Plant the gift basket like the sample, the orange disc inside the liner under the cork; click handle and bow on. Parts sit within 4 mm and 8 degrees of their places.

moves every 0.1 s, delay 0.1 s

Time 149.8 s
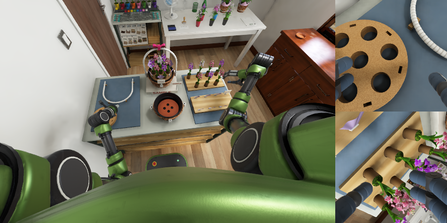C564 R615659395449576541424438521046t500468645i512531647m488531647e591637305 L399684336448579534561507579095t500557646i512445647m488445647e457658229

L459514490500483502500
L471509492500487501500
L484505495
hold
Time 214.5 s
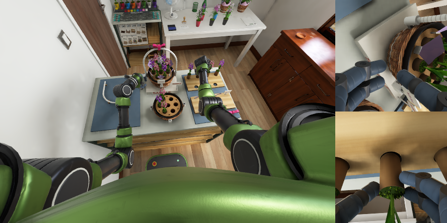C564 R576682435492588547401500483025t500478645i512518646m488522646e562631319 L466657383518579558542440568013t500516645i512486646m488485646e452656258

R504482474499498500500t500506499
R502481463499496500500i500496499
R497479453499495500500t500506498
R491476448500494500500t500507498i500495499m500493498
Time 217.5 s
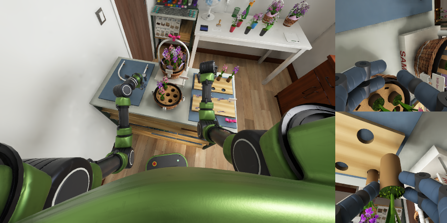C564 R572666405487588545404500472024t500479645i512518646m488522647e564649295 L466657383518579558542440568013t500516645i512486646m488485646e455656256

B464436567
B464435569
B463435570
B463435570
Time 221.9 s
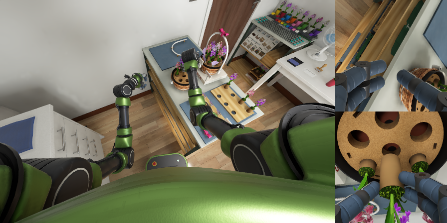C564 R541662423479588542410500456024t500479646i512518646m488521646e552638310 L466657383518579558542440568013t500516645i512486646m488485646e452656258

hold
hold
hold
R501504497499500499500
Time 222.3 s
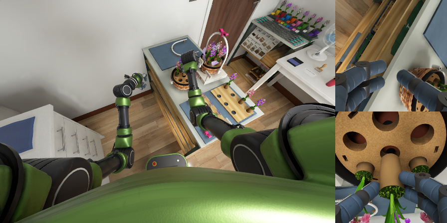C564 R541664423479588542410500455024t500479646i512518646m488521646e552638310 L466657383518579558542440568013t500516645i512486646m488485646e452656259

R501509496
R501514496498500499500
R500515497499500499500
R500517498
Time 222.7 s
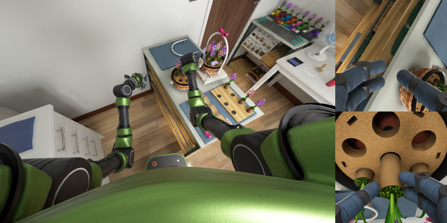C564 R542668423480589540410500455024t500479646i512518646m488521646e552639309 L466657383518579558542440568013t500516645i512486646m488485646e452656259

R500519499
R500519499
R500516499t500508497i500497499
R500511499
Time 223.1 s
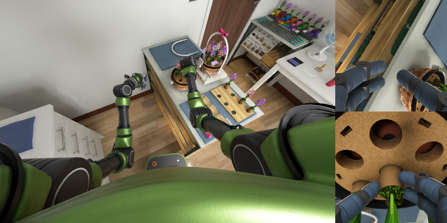C564 R541675423480589540411500455024t500479645i512518646m488521646e552640308 L466657383518579558542440568013t500516645i512486646m488485646e452656259

hold
hold
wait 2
Rt500504499i500498500m500496499
Rt500500501i500499500m500499500
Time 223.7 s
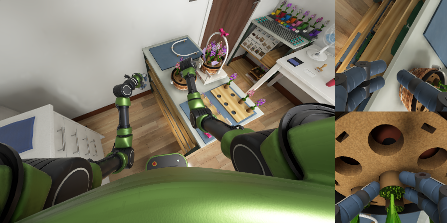C564 R541676423480589541410501455024t500479645i512518646m488521646e552640308 L466657383518579558542440568013t500516645i512486646m488485646e452656259

Rt500498500i500502500m500501500
Rt500497500i500503500m500503500
Rt500497499i500505500m500504500
Rt500492500i500510500m500508500
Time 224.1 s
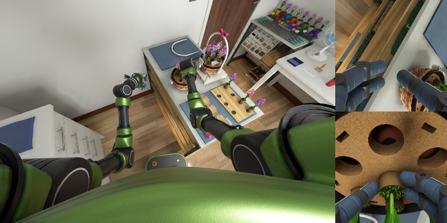C564 R541676423480589540410501455028t500476645i512520646m488523647e552640308 L466657383518579558542440568013t500516645i512486646m488485646e452656259

Ri500510500
Rt500494500i500508500
hold
hold
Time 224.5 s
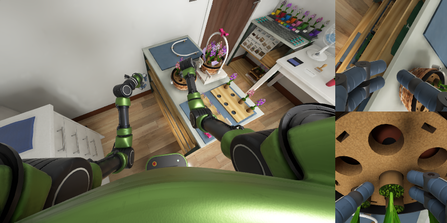C564 R541676423480589541410501455044t500469645i512529646m488530647e552640308 L466657383518579558542440568013t500516645i512486646m488485646e452656259

R502496495
R504490490
R508483484
R510477479
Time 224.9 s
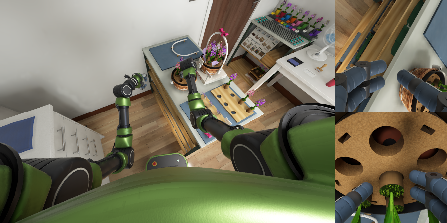C564 R542674421480589541410501455045t500468645i512530646m488531647e553641306 L466657383518579558542440568013t500516645i512486646m488485646e452656258

R518477475500504500500
R528480472500510501500
R542486472500517501500
R556492473499522501500
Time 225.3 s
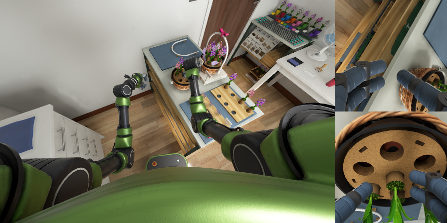C564 R549667413483589542408500461045t500468645i512530646m488531647e555645301 L466657383518579558542440568013t500516645i512486646m488485646e452656259

R565498475499524500500
R570503478499525500500
R571508479500525500500
R572512481500525500500
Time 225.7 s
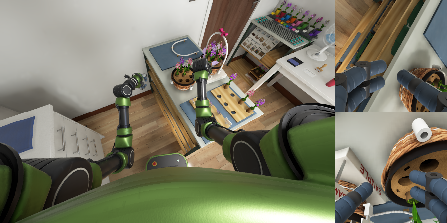C564 R572667405494589545401499489045t500468645i512530646m488531647e561648297 L466657383518579558542440568013t500516645i512486646m488485646e452656259

R572514483500525499500
R572515484500525499500
R571515487500525499500
R571515490501525499500
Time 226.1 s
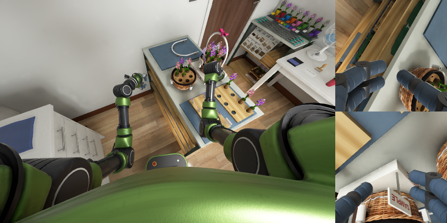C564 R597672400508589545402499518045t500468645i512530646m488531647e567648297 L466657383518579558542440568013t500516645i512486646m488485646e452656259

R567513493501524499500
R561512495501521499500
R549509497501517499500
R536506498501513499500
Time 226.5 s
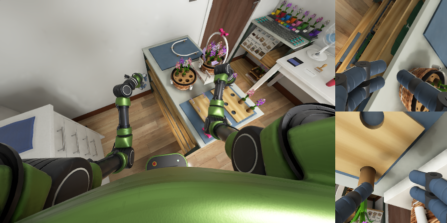C564 R620677399520589542410499544045t500468645i512530646m488531647e574644301 L466657383518579558542440568013t500516645i512486646m488485646e451656259

R522503499500508499500
R511501499500504499500
hold
hold
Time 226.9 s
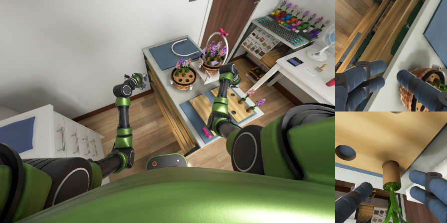C564 R628679399524588540415500552045t500468645i512530646m488531647e576643303 L466657383518579558542440568013t500516645i512486646m488485646e451656259

hold
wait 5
R502503504
R506508510
R510512515
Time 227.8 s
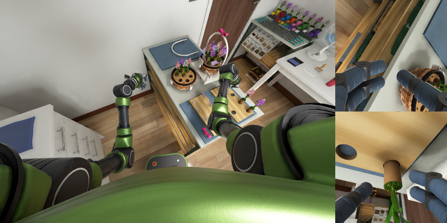C564 R628679400525588540415500552045t500468645i512530646m488531647e576642304 L466657383518579558542440568013t500516645i512486646m488485646e452656259

R511514517
R509514514
R506513509
R503508503
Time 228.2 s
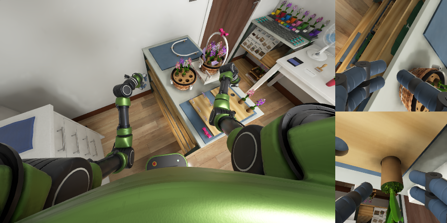C564 R631684405524588540415500552045t500468645i512530646m488531647e578638309 L466657383518579558542440568013t500516645i512486646m488485646e451656259

R501503500
hold
hold
Rt500504500i500496500m500495500
Rt500505500i500495500
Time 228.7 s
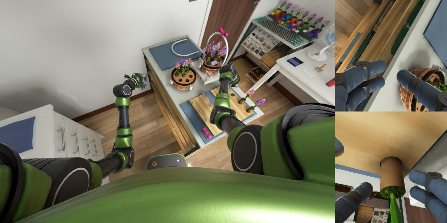C564 R632686406525588540415500552045t500469645i512530646m488530647e579638310 L466657383518579558542440568013t500516645i512486646m488485646e451656259

Rm500495500
Rt500505500i500495500m500495500
Rt500505500i500495500m500495500
Rm500495500
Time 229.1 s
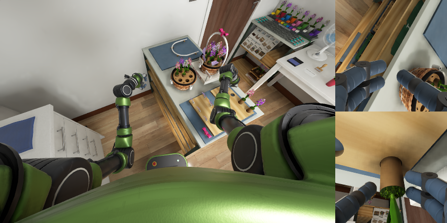C564 R632686406525588540415500552032t500475645i512524646m488524647e579638310 L466657383518579558542440568013t500516645i512486646m488485646e451656259

Rt500505500i500495500m500495500
Rt500505500i500496500m500494500
Rt500499500i500496500m500499499
Rt500499500i500496500
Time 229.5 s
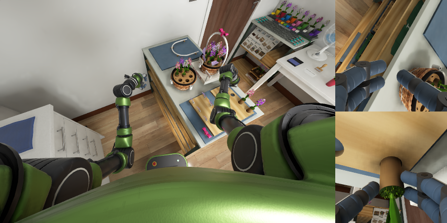C564 R632686406525588540415500552026t500477646i512519646m488522647e579638309 L466657383518579558542440568013t500516645i512486646m488485646e451656259

Ri500495500m500500499
hold
Rt500504499i500499500m500497500
Rt500508498i500498499m500495499
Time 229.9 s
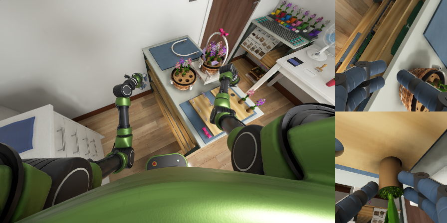C564 R632686406525588540415500552026t500476646i512517647m488522647e579638310 L466657383518579558542440568013t500516645i512486646m488485646e451656259

R500497499t500509497i500496498m500494498
R500489499m500494498
R499479500t500506498
R494469501500496500500t500505499
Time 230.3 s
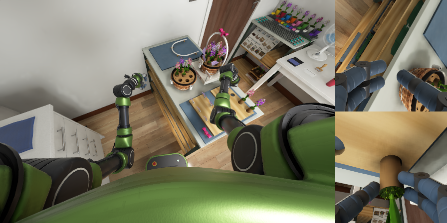C564 R632683406524588540415500552024t500478645i512517646m488522646e579638310 L466657383518579558542440568013t500516645i512486646m488485646e451656259

R488462504500491500500
R477455509500486499500
R467449514501482499500
R456445517501479499500
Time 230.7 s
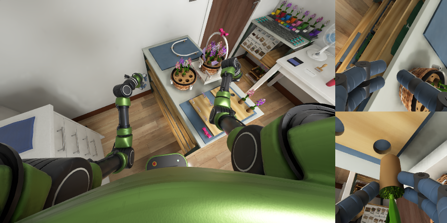C564 R626669409519588543408501540024t500478645i512517646m488521646e577638310 L466657383518579558542440568013t500516645i512486646m488485646e451656259

R450444518501478499500
R445446519501477499500t500507498i500496499m500493498
R441451518500477499500i500495499
R434464516500476500500t500508498m500492498
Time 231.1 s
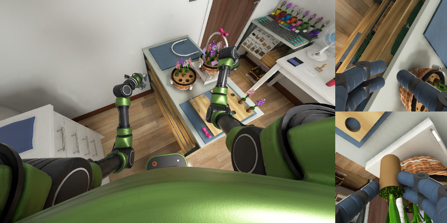C564 R608651415508588548401502514023t500478645i512516646m488521646e572636313 L466657383518579558542440568013t500516645i512486646m488485646e452656259

R429479513500476500500
R425496510500476501500t500505499i500497499m500494499
R424508508500477501500
R425518507500477501500
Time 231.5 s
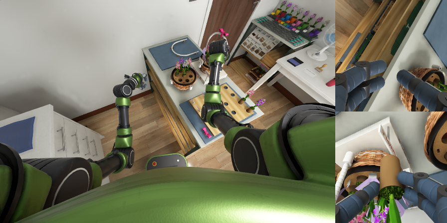C564 R583647419495588547401501486024t500478645i512516646m488521647e565637313 L466657383518579558542440568013t500516645i512486646m488485646e452656259

R428525506499477501500t500506498
R437529506499478501500
R449530505499480501500
R468529503500486501500
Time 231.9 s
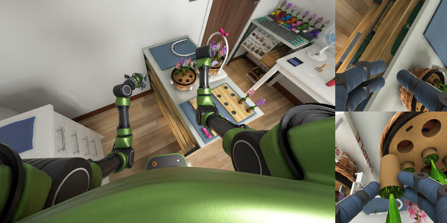C564 R560657422482588543408500461023t500478645i512516646m488521647e559639310 L466657383518579558542440568013t500516645i512486646m488485646e452656259

R484524501t500507498i500496499m500492498
R494516499t500506499m500493498
Rt500505499i500497499
hold
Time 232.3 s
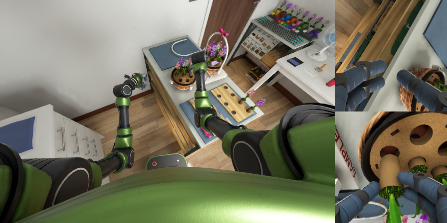C564 R555664422479588542411500455024t500478646i512516646m488521647e558640308 L466657383518579558542440568013t500516645i512486646m488485646e452656259

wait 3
R501499499
hold
R501499499
hold
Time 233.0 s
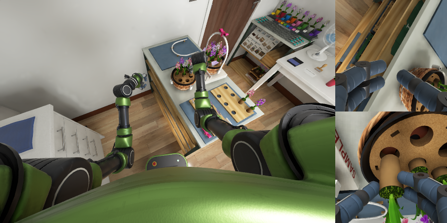C564 R556664422479588542411500455024t500478646i512516646m488521647e558640308 L466657383518579558542440568013t500516645i512486646m488485646e452656259

hold
R500503498498500498500
R500507497497500497500
R500512497497500498500
R500514498
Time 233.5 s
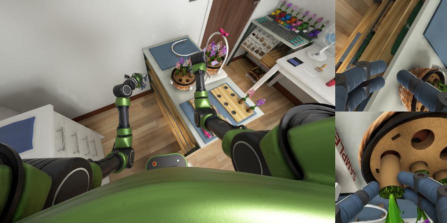C564 R556666421481590540411501455024t500478646i512516646m488521647e557640308 L466657383518579558542440568013t500516645i512486646m488485646e452656259

R500518499
R500520499
R500520499
R500517498
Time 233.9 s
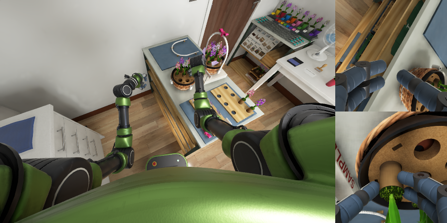C564 R556673421481590539411500455024t500478646i512516646m488521647e558641307 L466657383518579558542440568013t500516645i512486646m488485646e452656259

R500511499
hold
hold
hold
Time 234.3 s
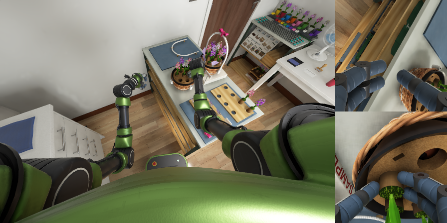C564 R556676422481590539411500455024t500478646i512516646m488521647e558641307 L466657383518579558542440568013t500516645i512486646m488485646e452656259

hold
Rt500503499i500499499m500497499
Rt500499500i500499500m500499500
Rt500498500i500502500m500502500
Rt500497500i500503500m500503500
Rt500497500i500505500m500504500
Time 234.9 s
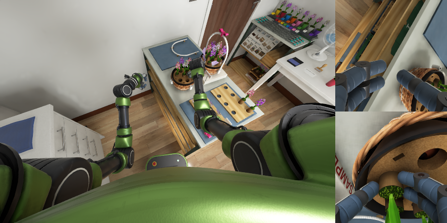C564 R556676422481590539411500455026t500476646i512517646m488522647e558641307 L466657383518579558542440568013t500516645i512486646m488485646e452656259

Rt500493500i500511500m500508500
Rt500493500i500512501
hold
Ri500505500
